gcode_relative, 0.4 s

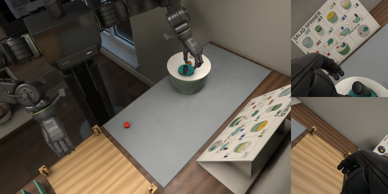R 513 -188 195, 0 0 -100, 100 0 0, 59, tips 13 3 105, 18 75 106, 3 75 105, -10 76 102, -24 78 91. L 469 391 195, 0 0 -100, -98 -19 0, 37, tips 13 -14 105, 20 -64 106, 6 -64 105, -8 -34 55, -18 -33 50. Base. Camera 968 -89 804, -58 28 -77, 53 84 -10

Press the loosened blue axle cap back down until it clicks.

T1 G91 G1 X0.2 Y-0.7 Z-0.2 A0.0 B0.0 C0.0 S59.5
T2 G91 G1 X-0.1 Y-0.6 Z-27.9 A0.0 B0.0 C0.0 S37.6
